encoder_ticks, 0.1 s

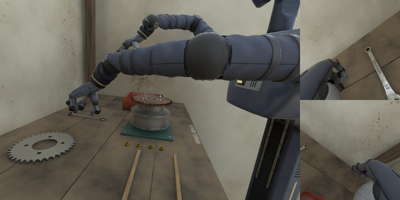R joints -24 135 28 104 98 -53 56, 563 -320 252, 0 0 -100, 98 -21 0, 96, tips 15 -12 123, 21 106 124, 4 106 125, -13 107 122, -28 104 102. L joints 87 0 -95 51 61 -58 53, 713 -48 39, 1 0 -100, -99 13 -1, 30, tips 16 -15 107, 16 -78 107, 6 -43 74, -10 -40 66, -22 -39 59. Torso joints 638. Base. Camera 546 513 246, -13 -96 -23, -99 11 8
1770,3584,2368,3226,3167,1445,2681,96,15,-12,123,21,106,124,4,106,125,-13,107,122,-28,104,102,3033,2051,966,2626,2747,1384,2652,30,16,-15,107,16,-78,107,6,-43,74,-10,-40,66,-22,-39,59,638,0,0,2048

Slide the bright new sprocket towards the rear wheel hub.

1770,3584,2368,3226,3166,1445,2681,96,15,-12,123,21,106,124,4,106,125,-13,107,122,-28,104,102,3039,2105,961,2684,2704,1316,2785,31,16,-15,107,16,-79,107,6,-43,73,-10,-40,66,-22,-39,58,638,0,0,2048
